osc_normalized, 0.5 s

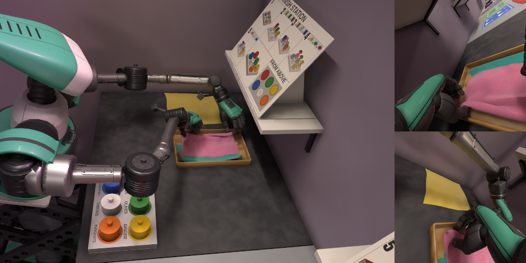R 546 216 831, 10 15 -98, 56 81 18, 26, tips 15 26 125, 21 67 125, 4 68 125, -12 68 121, -27 69 110. L 738 224 825, 15 -18 -97, -56 79 -23, 25, tips 15 -27 124, 21 -67 125, 4 -67 126, -13 -67 122, -27 -69 110. Base. Camera 389 -815 1694, 15 76 -64, 99 -11 10

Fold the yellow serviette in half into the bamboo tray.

[-0.119, -0.201, 0.193, 0.003, -0.003, -0.042, 0.34, -0.001, -0.016, 0.005, 0.000, 0.013, 0.000, 0.000, 0.010, 0.000, 0.000, 0.010, 0.000, 0.000, 0.007, 0.000, -0.056, 0.012, 0.145, -0.064, -0.046, 0.051, 0.35, -0.001, 0.020, 0.000, 0.000, -0.021, 0.000, 0.000, -0.013, 0.000, 0.000, -0.013, 0.000, 0.000, -0.020, 0.000, 0.000, 0.000, 0.000]
